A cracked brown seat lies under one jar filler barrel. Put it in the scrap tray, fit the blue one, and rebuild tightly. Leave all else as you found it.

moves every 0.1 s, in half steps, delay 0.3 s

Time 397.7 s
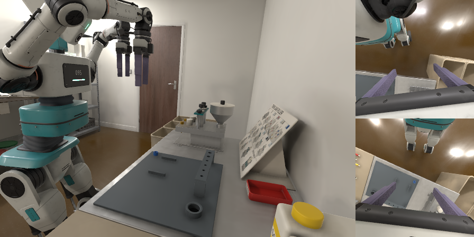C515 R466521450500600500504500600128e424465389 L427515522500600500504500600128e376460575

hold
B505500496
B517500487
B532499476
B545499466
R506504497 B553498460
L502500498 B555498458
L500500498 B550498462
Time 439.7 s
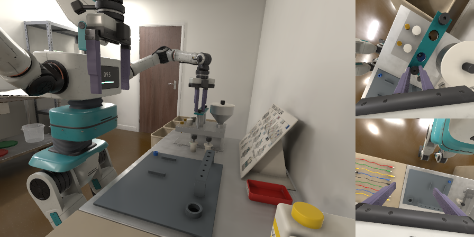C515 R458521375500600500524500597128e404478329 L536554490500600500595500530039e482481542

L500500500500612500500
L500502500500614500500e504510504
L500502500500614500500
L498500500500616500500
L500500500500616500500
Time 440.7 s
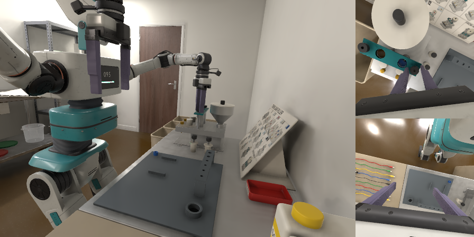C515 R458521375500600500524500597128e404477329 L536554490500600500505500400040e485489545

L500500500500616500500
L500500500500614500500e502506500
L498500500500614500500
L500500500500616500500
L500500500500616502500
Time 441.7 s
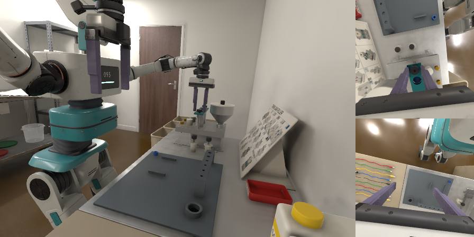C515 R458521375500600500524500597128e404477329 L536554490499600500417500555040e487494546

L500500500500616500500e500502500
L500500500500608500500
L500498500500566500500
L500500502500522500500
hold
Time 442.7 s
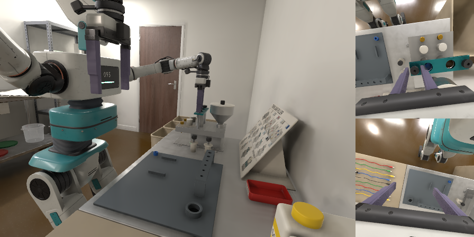C515 R458521375500600500524500597128e404478329 L536554490500600500529500596040e487496546

L498500500500444500500
L498500500500406500500
L498500500502390500500
L498500500500386500500e498488498
L498500500500384500500
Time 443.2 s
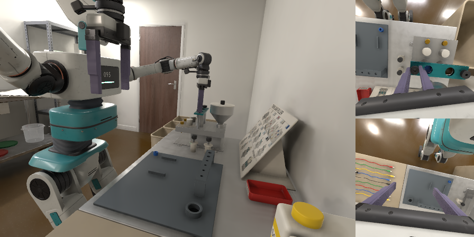C515 R458521375500600500524500597128e404478329 L536554490500600500488500599028e487496546

L498500500500384500500
L500500500500386500500
L500500500500386500500e496488498
L500500498500384500500
L500500498500384500500
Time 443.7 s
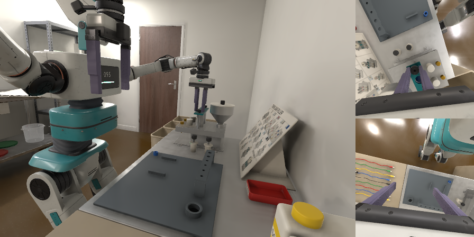C515 R458521375500600500524500597128e404477329 L536554490500600500406500534028e486494546

L500500500500386500500
L500500500500386500500e496484498
L500500500500384500500
L500500500500384500500
L500500500500386500500
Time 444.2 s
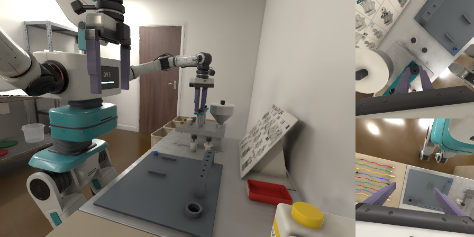C515 R458521375500600500524500597128e404478329 L536554490500600500427499432028e485490545

L500500500500386500500
L500500500500384500500e494482495
L500500500500384500500
L500500500502386500500
L500500500500386500500
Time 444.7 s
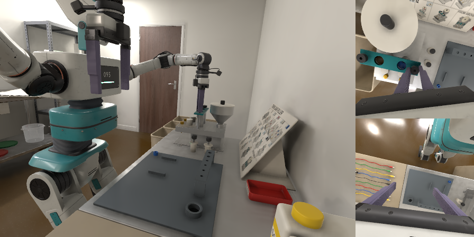C515 R458521375500600500524500597128e404478329 L536554490500600499528499404028e484487545

L500500500500384500500
L500500500502384500500e495480489
L500500500500386500500
L500500500500394500500
L500500500502434500500
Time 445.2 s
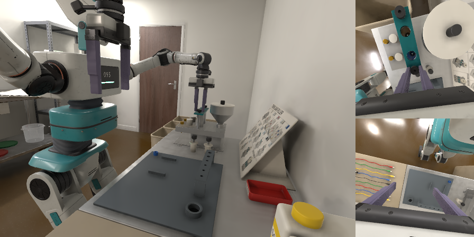C515 R458521375500600500524500597128e404478329 L536554490500600500598500481028e483483543

L500500500500476500500
hold
hold
L500500500500502500511
L500500500500504500500
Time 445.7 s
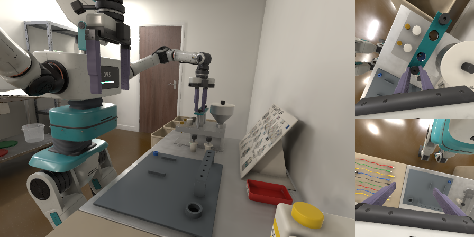C515 R458521375500600500524500597128e404478329 L536554490500600500595500533028e482481542

L500500500500508500500
L500500500500518500500
L500500500500556500500
L500500500500594500500
L500500502500612500500e504510504
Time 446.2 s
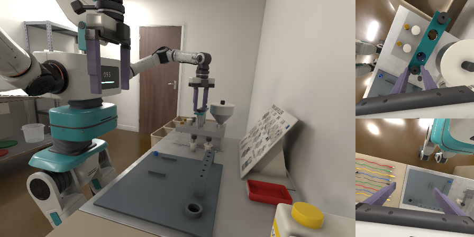C515 R458521375500600500524500597128e404478329 L536554490500600500597500525039e483481542

L500500502500614500500
L500500500500614500500
L500502500500616500500
L500500500500616500500
L500500500500614500500
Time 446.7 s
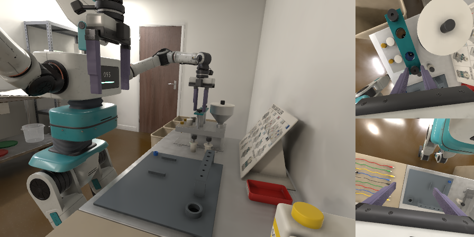C515 R458521375500600500524500597128e404478329 L536554490500600500573500432039e484485544

L500500500500614500500e502508502
L500500500500616500500
L500500498500616500500
L500500500500614500500
L500500500500614500500e502508502
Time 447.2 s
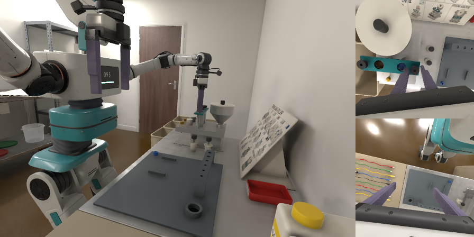C515 R458521375500600500524500597128e404478329 L536554490500600500471500404039e485489545

L500500500500614500500
L500500500500616500500
L500502500500616500500
L500500500500614500500e502506500
L500500500500614502500
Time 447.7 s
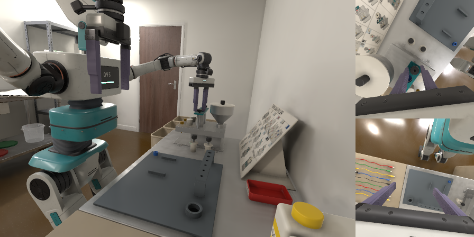C515 R458521375500600500524500597128e404478329 L536554490500600500402500482039e486492545

L500500500500614500500
L500502500500616500500
L500500502502616500500e502502498
L500498500502614500500
L500500498500614500500
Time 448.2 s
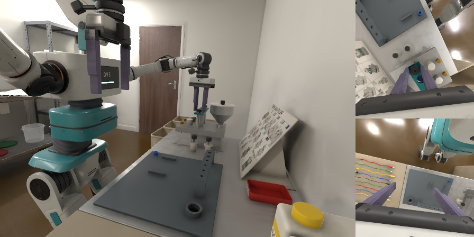C515 R458521375500600500524500597128e404478329 L536554490500600500439500580039e487495546

L500502500500608502500
L500500502500566500500
L500500500500522500500
hold
hold
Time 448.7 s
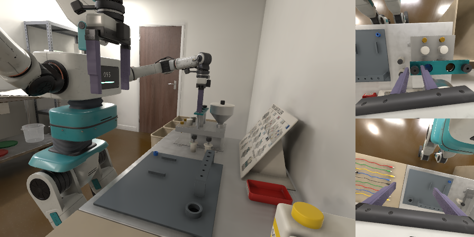C515 R458521375500600500524500597128e404478329 L536554490500600500529500596039e487497546

L500500500500498500461
L500500500500496500500
L500500500500492500500
L500500500500482500500
L500498500500444500500
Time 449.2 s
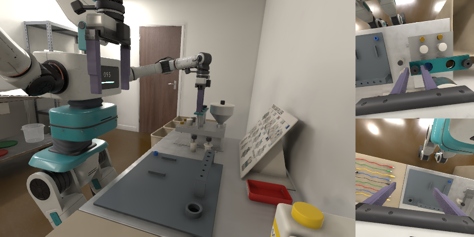C515 R458521375500600500524500597128e404478329 L536554490500600500529500596039e487497546

L500498500500406500500e496488500
L500498500500390500500
L500498500500386500500
L500498500500384500500
L500496500500384500500e496486500
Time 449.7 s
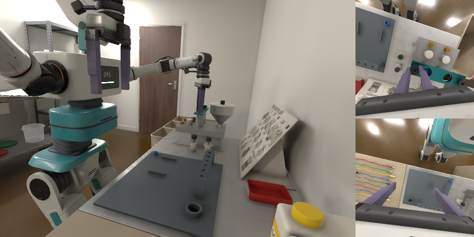C515 R458521375500600500524500597128e404478329 L536554490500600500467500594028e487495546

L500496500500384500500
L500496500502386500500
L500496500502386500500
L500496500500384500500e496484498
L500496500500384500500
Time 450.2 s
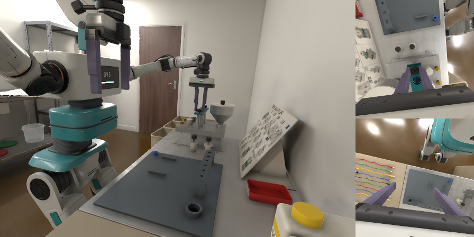C515 R458521375500600500524500597128e404478329 L536554490500600500401500513028e486493545

L500494500500386500500
L500494500500386500500
L500494500500384500500
L500494500500384500500e494482495
L500494500502386500500
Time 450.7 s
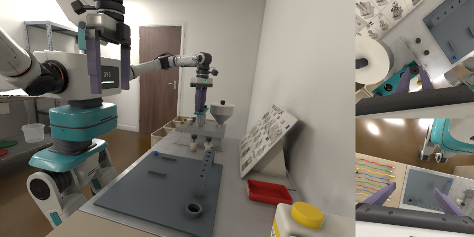C515 R458521375500600500524500597128e404477329 L536554490500600499443499418028e485490545

L500494500502386500500
L500494500500384500500
L500492500502384500500e495480493
L500492500502386500500e493476491
L500496500500386500500
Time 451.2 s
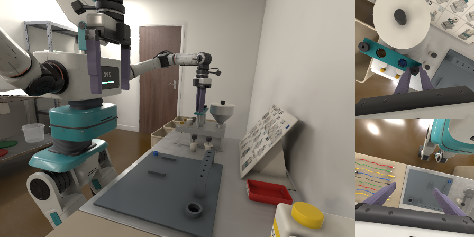C515 R458521375500600500524500597128e404478329 L536554490500600499548499412028e484487545

L498502500500384500500
L498502502502386500500
L500500500500394500500
L500500500500434500500
L500500500500478502500
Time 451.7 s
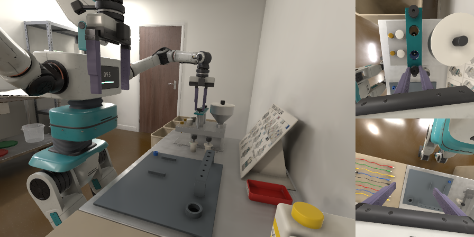C515 R458521375500600500524500597128e404478329 L536553490501600500600499503028e483482543

hold
L500500500500500500500
hold
L500496502
L500482500
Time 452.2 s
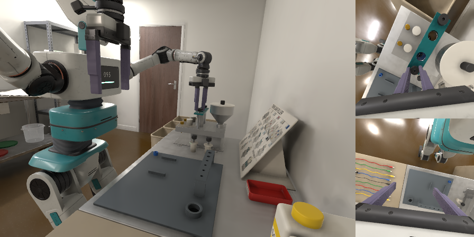C515 R458521375500600500524500597128e404478329 L536553490500600500595500532028e483481542

L498466496500502500500
L498462476500516500500
L498468454500534500500
L500482438500562500500e514492453
L498492434500588500500
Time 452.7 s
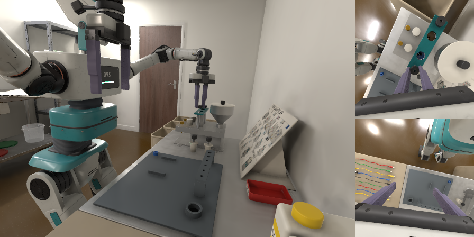C515 R458521375500600500524500597128e404478329 L536547488500600500596500527028e482479540

L498500434500600500500
L498508436500604500500
L497526443500606500500
L499540452498606500500
L500552462498604500500
